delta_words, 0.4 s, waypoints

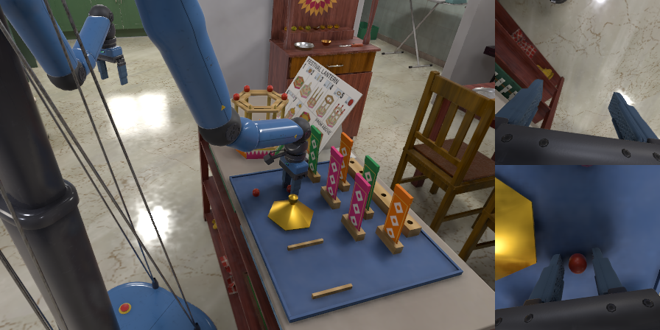R 164 712 884, 0 100 0, -44 0 90, 41. L -501 490 1259, 0 100 0, -87 0 49, 94. Base. Camera 1535, 2 57 82, 100 -3 0

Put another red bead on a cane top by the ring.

R right 0 tipaway 0 close 24 L right 0 B500500500
